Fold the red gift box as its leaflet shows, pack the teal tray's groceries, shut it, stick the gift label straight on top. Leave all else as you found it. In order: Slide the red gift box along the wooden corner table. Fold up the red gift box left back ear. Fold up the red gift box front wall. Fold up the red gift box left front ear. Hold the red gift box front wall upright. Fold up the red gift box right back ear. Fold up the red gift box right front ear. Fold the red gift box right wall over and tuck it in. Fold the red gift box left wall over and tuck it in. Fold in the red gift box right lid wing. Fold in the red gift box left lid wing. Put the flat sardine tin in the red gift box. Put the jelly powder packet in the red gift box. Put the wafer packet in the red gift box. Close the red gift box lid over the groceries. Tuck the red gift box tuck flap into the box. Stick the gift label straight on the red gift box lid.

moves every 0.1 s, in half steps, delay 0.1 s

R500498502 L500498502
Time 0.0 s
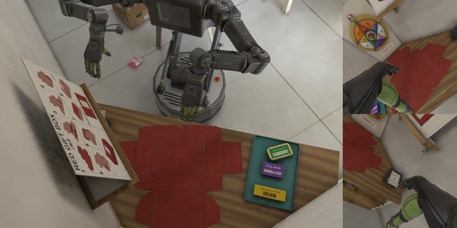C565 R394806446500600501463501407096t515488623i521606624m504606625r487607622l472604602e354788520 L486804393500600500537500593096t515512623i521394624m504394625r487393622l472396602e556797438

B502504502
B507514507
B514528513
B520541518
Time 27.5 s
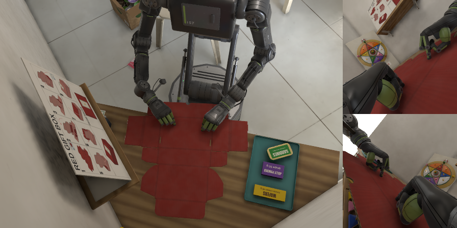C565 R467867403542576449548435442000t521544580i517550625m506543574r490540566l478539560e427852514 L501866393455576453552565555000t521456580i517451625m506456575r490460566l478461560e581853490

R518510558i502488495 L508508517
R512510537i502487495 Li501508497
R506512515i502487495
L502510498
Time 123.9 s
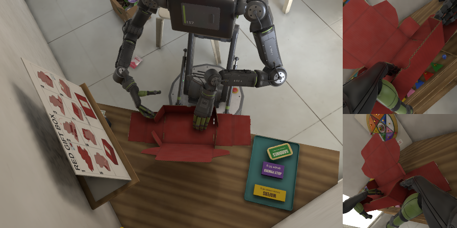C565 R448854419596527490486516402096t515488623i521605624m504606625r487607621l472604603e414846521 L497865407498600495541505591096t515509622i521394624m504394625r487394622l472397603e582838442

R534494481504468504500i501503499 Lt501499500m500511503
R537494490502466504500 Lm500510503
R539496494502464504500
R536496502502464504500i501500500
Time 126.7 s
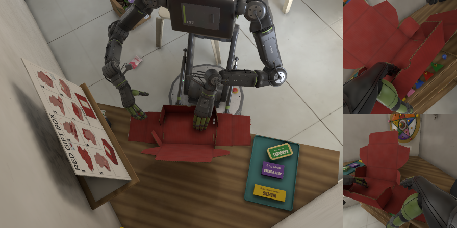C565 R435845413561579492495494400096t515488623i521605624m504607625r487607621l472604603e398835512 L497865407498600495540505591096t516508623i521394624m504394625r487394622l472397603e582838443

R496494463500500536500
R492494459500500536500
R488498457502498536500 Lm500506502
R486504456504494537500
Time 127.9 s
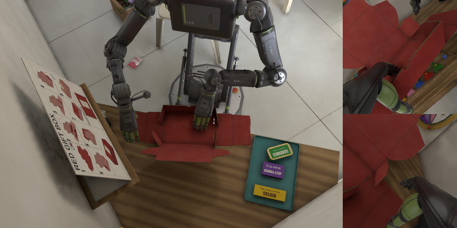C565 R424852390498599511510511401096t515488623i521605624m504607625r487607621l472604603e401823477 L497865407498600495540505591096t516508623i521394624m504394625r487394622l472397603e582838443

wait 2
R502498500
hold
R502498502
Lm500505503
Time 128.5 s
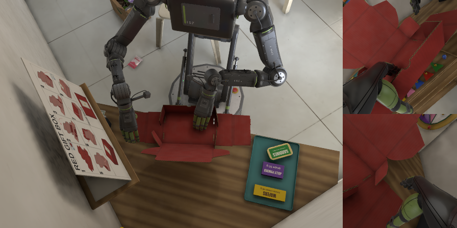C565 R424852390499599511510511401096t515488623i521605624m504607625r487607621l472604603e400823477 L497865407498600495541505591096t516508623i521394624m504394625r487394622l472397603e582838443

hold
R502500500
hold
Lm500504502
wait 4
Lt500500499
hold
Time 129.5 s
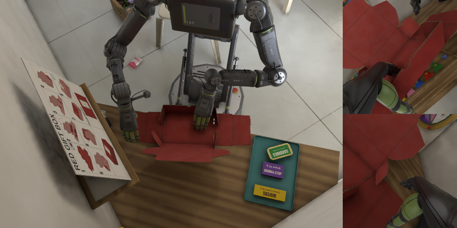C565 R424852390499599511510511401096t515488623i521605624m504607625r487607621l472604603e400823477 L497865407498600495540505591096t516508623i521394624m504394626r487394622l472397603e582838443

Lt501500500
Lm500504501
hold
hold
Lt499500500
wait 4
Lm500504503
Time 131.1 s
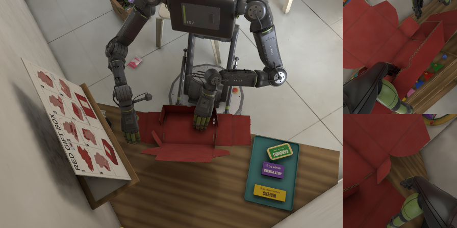C565 R424861390499599512507512401096t515488623i521605624m504607625r487607621l472604603e402826479 L497865407498600495540505591096t516508623i521394624m504394626r487394622l472397603e582838443

R502526500
R502520504500502500500
R502512516500504500500
R503508528502508500500
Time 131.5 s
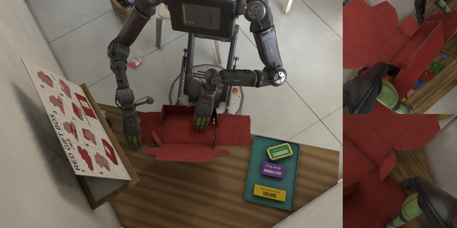C565 R425865391500599511506511401096t515488623i521605624m504608625r487607621l472604603e403828481 L497865407498600495541505591096t516508623i521394624m504394625r487394622l472397603e582838443

R503506532502508500500
R503506532504508500500m501495501
R503506532504508500500m501494501 Lm500504501
R502506534504508500500m501492502
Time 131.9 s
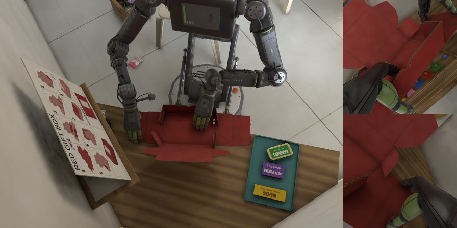C565 R425865397500599510500510401096t515488623i521606624m504613624r487607621l472604603e401830486 L497865407498600495541505591096t516508623i521394624m504394625r487394622l472397603e583838443

R502506534504510500500i501499500m501489502
R502506534506510499500m501488503
R502506534506508499500m500487503
R503500528504506498500m500486503
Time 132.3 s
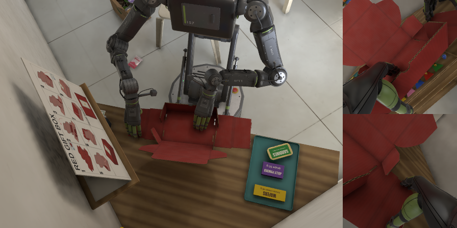C565 R426865403501599510493510401096t515488623i521605624m504612624r487607621l472604603e400831492 L497865407498600495541505591096t515509623i521394624m504394625r487394622l472397603e583838443

R501484512m500485503 Lm500503503
R498466496502502498500i500501500m501487502
R497456492497506490500
R498460498492510481500
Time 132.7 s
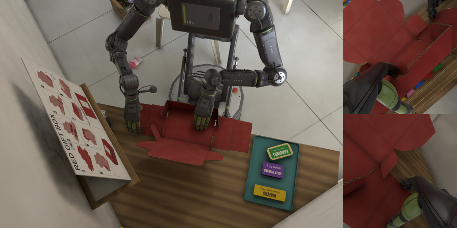C565 R426860405503599510490511401096t515488623i522606624m504600627r487607621l472604603e399830491 L497865407498600495541505591096t515509623i521394624m504395625r487394622l472397603e583838443

R498472502489512475500m500505499 Lm499502502
R500482502485512470500m499509499 Lm499501502
R502488502485512468500
R506492501487512468500t500501500i499495502m500501499r500496500l500498501
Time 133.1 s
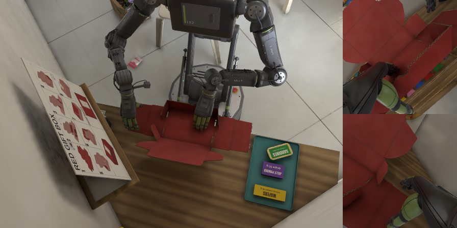C565 R426855405523597500483504402096t515488623i522606624m504604626r487607621l472604603e398832498 L497865407498600495541505591096t515509623i521394624m504395626r487394622l472397603e583838443

R511498495491512467500t500510503i499491503m500496500
R513500489496510465500t500505501i500492501r500495500l500496502 Lm500501501
R514502485498508466500t500506501m500495500r500495500
R516502484500508466500t500506501i500501500m500499500r500495500l499499501
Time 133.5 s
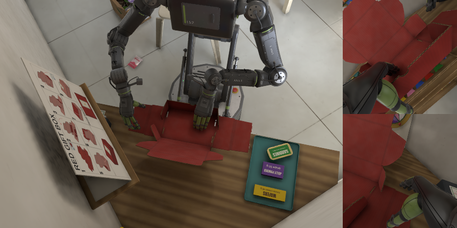C565 R429854404546588491476503403091t515493625i521597626m504601626r487602621l473598606e400835502 L497865407498600495541505591096t515509623i521394624m504394625r487394622l472397603e583838443

R516502482504508464500t500499500i500504500r500498500l499498501
R514502477506506464500t500508500i500496500m500490500r500495500l500495502
R516502478506504464500i500490499r500494500l500497501
R516504482506504464500i500491499m500489500r500487500l500492502
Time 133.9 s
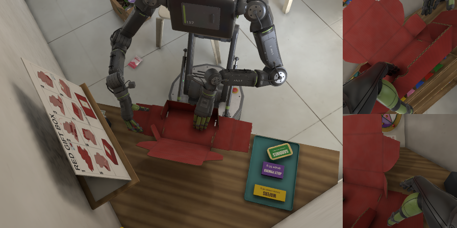C565 R433854400567573491473513405081t515500626i521596627m504595626r487597621l472594607e404838500 L497865407498600495541505591096t515509623i521394624m504394625r487394622l472397603e583838443

R516504486508504467500t500507499i500492499m500490500r500488500l500492502
R515504490509504471500t500508500m500495500r500495500l500493501 Lm499500502
R509502493506502483500t500503500i500495500m500495500r500496500
Rt500503500i500495500l500499500
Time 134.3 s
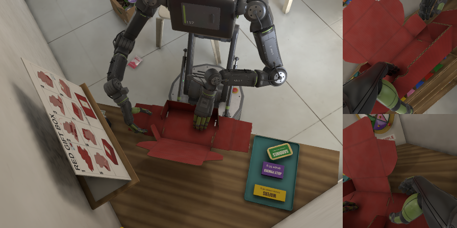C565 R437854397582556492474524406061t515509625i521586625m504584626r487585621l472585609e408840497 L497865407498600495541505591096t515509623i521394624m504394625r487394622l472397603e583838443

Rt500504499i500497500m500498499
Rt501516499i500491500m500495499
Rt500501500i500498500m500499500 Lm500500501
Ri500501500m500501500
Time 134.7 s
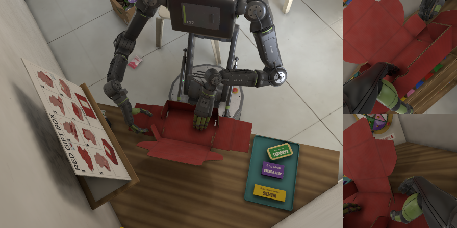C565 R437854397583555492475524406047t515517624i521579625m504580625r487583621l472585609e408840497 L497865407498600495541505591096t515509623i521394624m504394625r487394622l472397603e583838443

R500502498
hold
hold
R500500496
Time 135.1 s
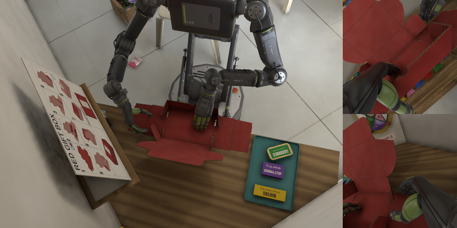C565 R437854397583555492474524406055t515512625i521582625m504582625r487583621l472585609e408840497 L497865407498600495541505591096t515509623i521394624m504394625r487394622l472397603e583838443

hold
hold
hold
Lm500500502
hold
hold
hold
Lm500499501
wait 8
Lm499499501
hold
hold
hold
hold
Lm500499502
hold
hold
hold
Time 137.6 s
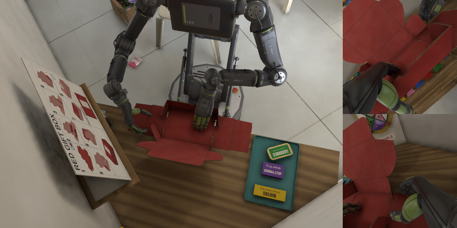C565 R437854397583555492474524406055t515512625i521582625m504582625r487583621l472585609e408840497 L497865407498600495540505591096t515509623i521394624m504394626r487394622l472397603e583838443

hold
hold
hold
Lm500499501
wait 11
Lm500499500
hold
R504500498500502500500r500497500l500497500 Lt501499500
R526494497505508494500t501509499i500495500m500498500
R551488497511514489500t500503500i500497500m500497500
R556484502513518487500t501513499i500493500m500496500 Lm500499502
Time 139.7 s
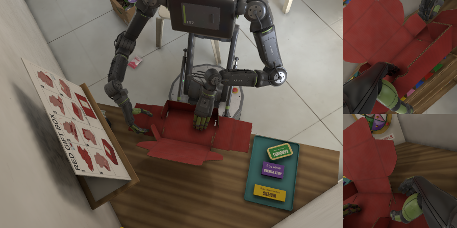C565 R441853397584553490471527408050t515515624i521580625m504581625r488581621l472582609e410841497 L497865407498600496540505591096t516508623i521394624m504393624r487394622l472397603e583838443

R552486505513522489500t500498500i500501500m500499500
R548490499511522493500i500501500 Lt499500500
R549496491504518496500
R548502483500516498500i500501500 Lm500500502
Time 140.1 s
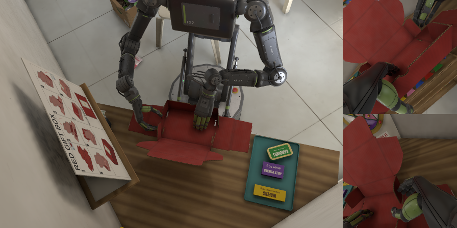C565 R452850397585549480459537416048t515516624i521579625m504579625r488580621l472582609e416845498 L497865407498600496540505591096t516508623i521394624m504393625r487394622l472397603e583838443

R548506479498518498500
R545510471498522500500
R542514464500524500500
R534520461502526500500
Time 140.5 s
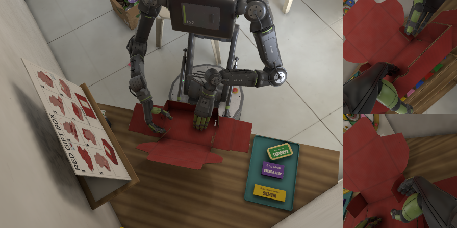C565 R462852391581548467448536423050t515515624i521580625m504580625r488580621l472582609e427849495 L497865407498600495540505591096t516508623i521394624m504394625r487394622l472397603e583838443

R528520463504528500500e550510481
R517514476504518500500e528504487
R503502492500504500500e502500496 Lm499500501
R484490518498486500500
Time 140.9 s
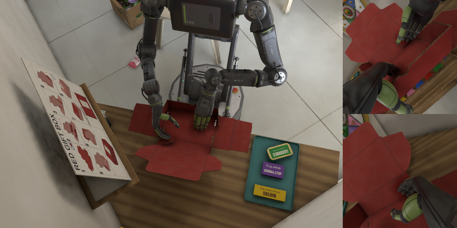C565 R466855385575549456436537433050t515515624i521580625m504580625r488580621l472582609e433851493 L498865407498600495540505591096t516508623i521394624m504393625r487394622l472397603e582838443

R468480539498472500500
R457478544498470500500
R456482538498472500500
R449490527500474500500
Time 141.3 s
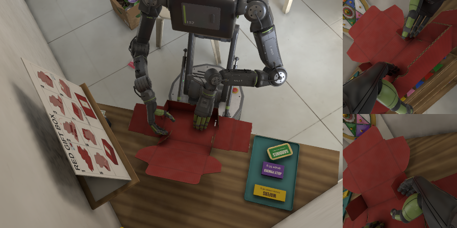C565 R460851393582548469449536422050t515515624i521580625m504580625r488580621l472582609e419847498 L497865407498600495541505591096t516508623i521394624m504394625r487394622l472397603e583838443

R442494518500476500500t500495500i500504500m500504500r500504500l500504500
R442496518496480498500 Lm499500502
R447496525493482493500t500494500i500505500m500505500r500505500l500505500
R455496542489484491500t500493500i500507500m500507500r500507500l501504500
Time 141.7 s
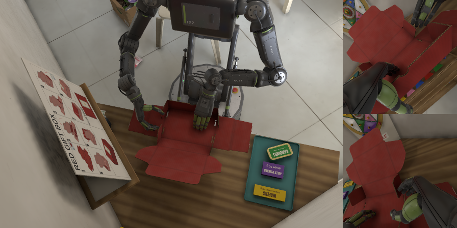C565 R448850399587547482464535414057t515511624i521583625m504583625r487583621l472586609e409842502 L497865407498600495541505591096t516508623i521394624m504394625r487394622l472397603e583838443

R462496552487486491500t500494500
R480496536491490493500l501502500
R495498512l500502499 Lm500499501
R500500498500500498500
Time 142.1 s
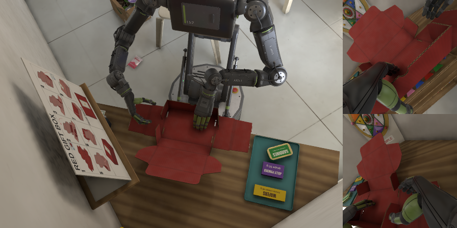C565 R442849408591540487474530408069t515505624i521589625m504589625r487590622l473589609e406841510 L497865408498600495541505591096t515508623i521394624m503393625r487394622l472397603e583838443

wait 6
Lm500500501
hold
hold
hold
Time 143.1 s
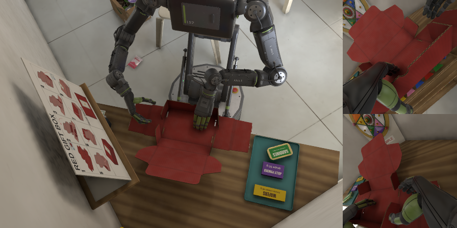C565 R442849408591540487473530408070t515504624i521589625m504589625r487590621l474588609e406841510 L497865407498600495540505591096t516508623i521394624m504394625r487394622l472397603e583838443

hold
hold
Lm500500502
hold
Lt501500500
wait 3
R497500492502500498500
R476500461505504488500 Lt499500500
R453498429510510479500
R451498408513512475500
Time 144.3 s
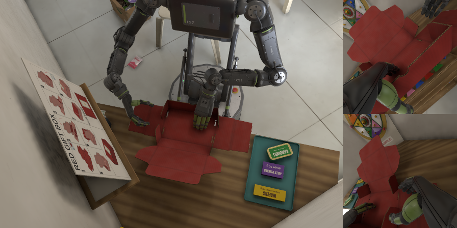C565 R436848400593533485473536411070t515504624i521589625m504589625r487590621l474588609e406840503 L497865408498600495540505591096t516509623i521394624m504393625r487394622l472397603e583838443

R462498401513512475500
R473502397510510477500 Lm500500501
R481506397510510481500
R491508411508508485500
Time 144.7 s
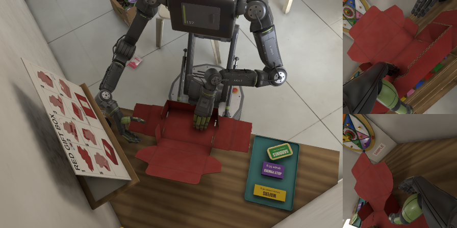C565 R430848379597517480474548416070t515504624i521589625m504589625r487590621l474588609e410835482 L497865407498600495540505591096t516509623i521394624m504394625r487394622l472397603e583838443

R500508428505506488500 Lm500500501
R515506453505504492500
R529500477
R543496490 Lm500499501
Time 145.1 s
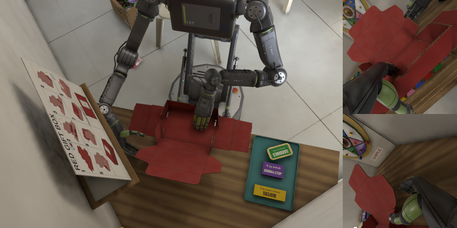C565 R432849368597512478475552418070t515504624i521589625m504589625r487590621l474588609e415831471 L497865407498600495540505591096t516509623i521394624m504394625r487394622l472397603e583838443

R551490497
R542484504
R527476515
R515468526
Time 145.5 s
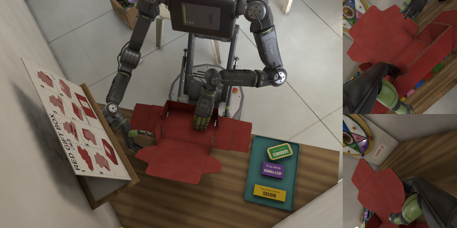C565 R441845369597512478475552418070t515504624i521589625m504589625r487590621l474588609e416834474 L497865407498600495540505591096t516509623i521394624m504394625r487394622l472397603e583838443

R512462535
R512464541
R510468541
R508474539 Lm499499502
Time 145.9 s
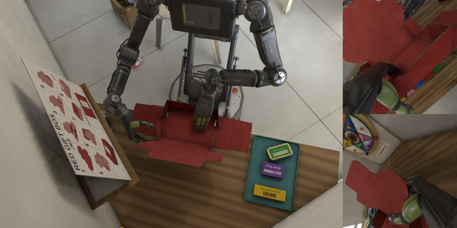C565 R443838377597512477474552418070t515504624i521590625m504590625r487590621l474588610e413837482 L497865407498600495540505591096t516509623i521394624m504394625r487394622l472397603e583838443

R509480533
R506488519
R502496504
R497504490r500499500
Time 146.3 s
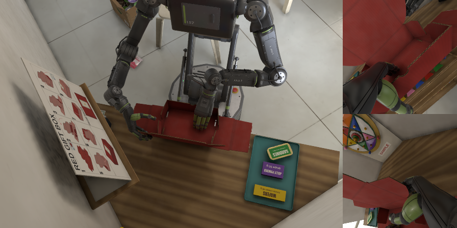C565 R445835382597512478475552418070t515504624i521590625m504590625r487591621l474588609e412838486 L497865407498600495541505591096t515509623i521394624m504394625r487394622l472397603e583838443

R496510479 Lm500499501
R497512476
R497512476
R497512476
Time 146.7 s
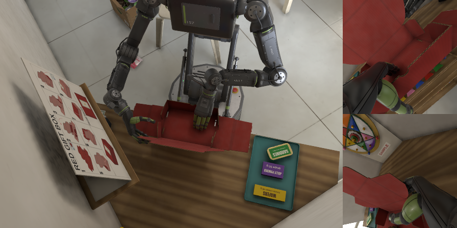C565 R443837378597512478475552418070t515504624i521590625m504590625r487590621l474588609e413837482 L497865407498600495541505591096t516509623i521394624m504394625r487394622l472397603e583838443

R496514477
R496514479
R496516479
R490514483 Lm500498501
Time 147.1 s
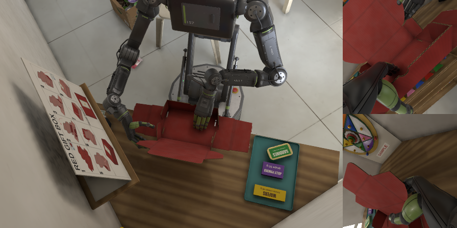C565 R442840374597512478475552418070t515504624i521590625m504590625r487590621l474588609e415836478 L497865407498600495540505591096t516509623i521394624m504394625r487394622l472397603e583838443

R477510490
R452506499
R433504509t500496500i500504500m500504500r500504500l499507498
R438502520
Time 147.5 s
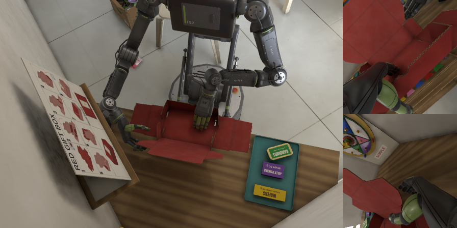C565 R433842373597512478475552418071t515504624i521590625m504590625r487591621l473589609e412834477 L497865407498600495540505591096t516509623i521394624m504394625r487394622l472397603e583838443

R454502531498498502500t500495500i500505500m500505500r500505500l499507497
R474502556491494505500t500494500i500505500m500505500r500506500l499507497
R490502579485490506500m500505500
R500504595483488506500t500493500i500506500m500507500r500507500l499507497
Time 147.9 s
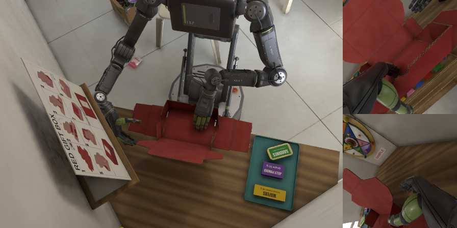C565 R426843386597514481477546414085t515497624i521597625m504597625r487598622l473596607e408836487 L497865407498600495540505591096t516509623i521394624m504394625r487394622l472397603e583838443

R504504597481488506500l500506497
R508506599481488506500t500493499i500507499m500508500r500507500l500507496
R512508600483486506500r500505500
R516512600483488506500
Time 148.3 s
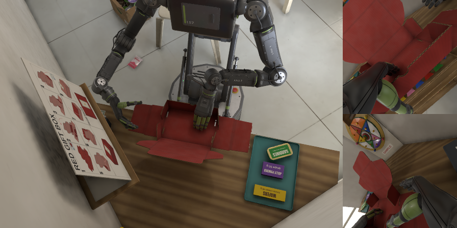C565 R428844408598516488483533407096t515489623i521605624m504605625r487606622l473601604e407842508 L497865407498600495540505591096t515509623i521394624m504393625r487394622l472397603e583838443

R520514597483490504500l499504498
R524516597486490503500 Lm499499502
R524520595488490501500
R526526593488490501500
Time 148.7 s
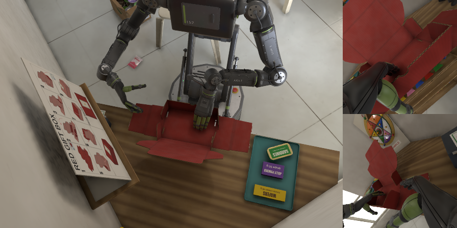C565 R432847430598518492488521403096t515488623i521606624m504606625r487607622l472604602e412844528 L497865408498600495540505591096t515509623i521394624m504393625r487394622l472397603e583838443

R529530590488492501500
R525534571490494499500 Lt500499500m500499501
R521540552490496495500
R517560532491498491500
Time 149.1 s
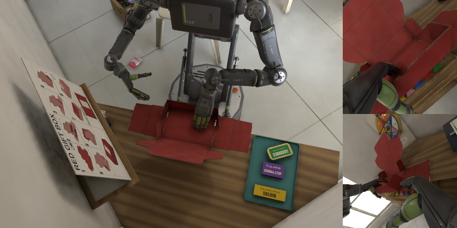C565 R438854447598517495493513401096t515488623i521606624m504606625r487607622l472604602e421845542 L497865408498600495541505591096t516508623i521394624m504393625r487394622l472397603e583838443

R514580516491502489500 Lm500500501
R512594501495502493500
R509594493
R507560493
